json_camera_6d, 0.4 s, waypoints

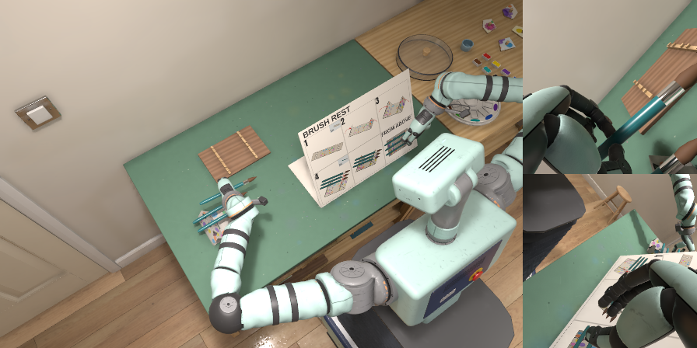R 476 -110 1311, 3 45 89, -80 54 -25, 22, tips 13 22 104, 18 57 105, 4 56 105. L -114 54 1329, -13 21 97, 52 85 -12, 2, tips 14 -26 90, 16 -45 92, 6 -37 53. Base. Camera 1285, -4 -45 -89
{"right": {"position": [0.476, -0.110, 1.311], "rotation": [0.593, 0.709, -0.382, -0.805, 0.541, -0.246], "gripper": 0.022, "thumb": [0.013, 0.022, 0.104], "index": [0.018, 0.057, 0.105], "middle": [0.004, 0.056, 0.105]}, "left": {"position": [-0.114, 0.054, 1.329], "rotation": [0.846, -0.486, 0.219, 0.518, 0.847, -0.119], "gripper": 0.002, "thumb": [0.014, -0.026, 0.090], "index": [0.016, -0.045, 0.092], "middle": [0.006, -0.037, 0.053]}, "base": [0.000, 0.000, 0.000]}

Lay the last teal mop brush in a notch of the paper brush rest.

{"right": {"position": [0.477, -0.110, 1.311], "rotation": [0.593, 0.709, -0.381, -0.805, 0.542, -0.244], "gripper": 0.022, "thumb": [0.013, 0.022, 0.104], "index": [0.018, 0.057, 0.105], "middle": [0.004, 0.057, 0.105]}, "left": {"position": [-0.107, 0.134, 1.296], "rotation": [0.848, -0.483, 0.218, 0.509, 0.857, -0.081], "gripper": 0.000, "thumb": [0.015, -0.030, 0.088], "index": [0.017, -0.038, 0.088], "middle": [0.006, -0.037, 0.053]}, "base": [0.000, 0.000, 0.000]}
